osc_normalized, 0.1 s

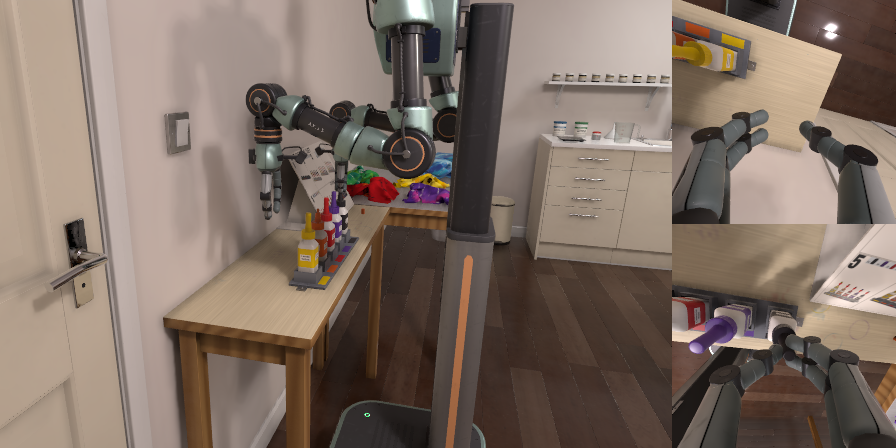R 284 -243 182, 3 -10 -99, 21 -97 10, 1, tips 0 -9 145, 12 10 146, -12 9 146. L 327 254 233, 0 0 -100, -22 98 0, 34, tips 0 26 145, 12 -25 146, -12 -25 146. Base. Camera -63 1238 513, 23 -93 -28, -97 -24 2

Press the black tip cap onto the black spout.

[0.000, 0.000, 0.000, 0.000, 0.000, 0.000, 0.61, 0.000, -0.028, 0.007, 0.000, 0.020, 0.006, 0.000, 0.028, 0.007, 0.002, -0.002, -0.001, 0.000, 0.000, 0.000, 0.46, 0.000, 0.000, 0.000, 0.000, 0.000, 0.000, 0.000, 0.000, 0.000, 0.000, 0.000, 0.000]
